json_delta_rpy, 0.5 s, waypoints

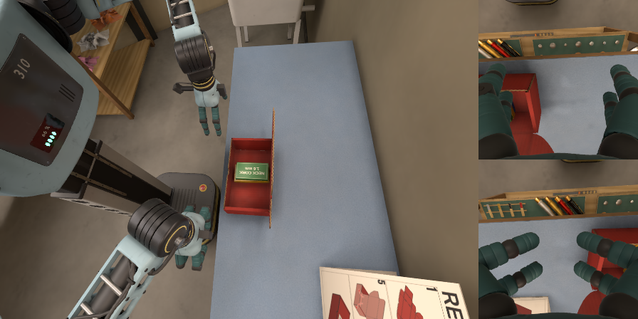R 383 -195 131, 0 0 -100, 2 100 0, 34, tips 19 -25 109, 19 25 110, -19 25 110, -19 -25 109. L 377 167 130, 0 1 -100, 3 100 1, 112, tips 19 66 131, 19 -66 131, -19 -66 131, -19 66 131. Base. Camera 547 -218 682, -14 38 -91, 99 8 -12

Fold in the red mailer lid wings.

{"right": {"position": {"x": 23.2, "y": 4.3, "z": 12.2}, "rotation": {"roll": 4.8, "pitch": -6.5, "yaw": 18.5}, "grip": 0.24, "thumb": {"thumb_x": 0.0, "thumb_y": 4.1, "thumb_z": -2.0}, "index": {"index_x": 0.0, "index_y": -5.1, "index_z": -3.1}, "middle": {"middle_x": 0.0, "middle_y": -5.1, "middle_z": -3.1}, "ring": {"ring_x": 0.0, "ring_y": 6.1, "ring_z": -3.0}}, "left": {"position": {"x": 25.9, "y": -27.4, "z": 37.6}, "rotation": {"roll": 0.0, "pitch": 0.1, "yaw": -17.2}, "grip": 0.82, "thumb": {"thumb_x": 0.0, "thumb_y": -12.0, "thumb_z": 0.0}, "index": {"index_x": 0.0, "index_y": 12.0, "index_z": 0.0}, "middle": {"middle_x": 0.0, "middle_y": 12.0, "middle_z": 0.0}, "ring": {"ring_x": 0.0, "ring_y": -12.0, "ring_z": 0.0}}, "base": {"forward": 0.1, "left": 0.0, "turn_left": 0.0}}
